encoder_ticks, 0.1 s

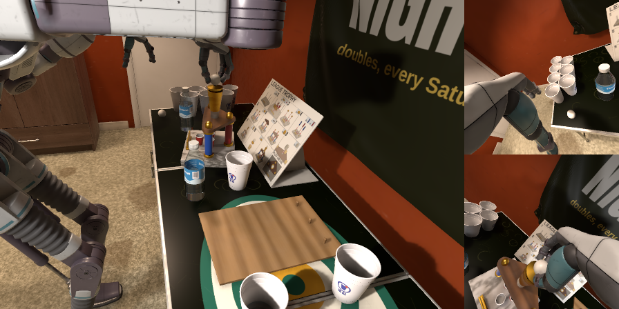R joints 113 16 -96 118 49 -85 92, 582 183 315, 2 1 -100, 97 25 2, 32, tips 21 30 153, 33 83 154, 9 83 155. L joints -15 31 62 143 48 -90 22, 314 581 284, 2 2 -100, -87 -50 -3, 119, tips 21 14 152, 30 -130 154, 6 -130 154. Torso joints 476. Base. Camera 333 -846 624, 26 81 -52, 96 -28 5
3336,2225,959,3391,2601,1082,3092,32,21,30,153,33,83,154,9,83,155,1879,2403,2751,3675,2590,1023,2294,119,21,14,152,30,-130,154,6,-130,154,476,0,0,2048

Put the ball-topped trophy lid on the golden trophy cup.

3333,2225,958,3390,2598,1084,3092,17,23,44,150,33,76,153,8,76,152,1880,2403,2751,3675,2590,1023,2294,119,21,14,152,30,-130,154,6,-130,154,476,0,0,2048
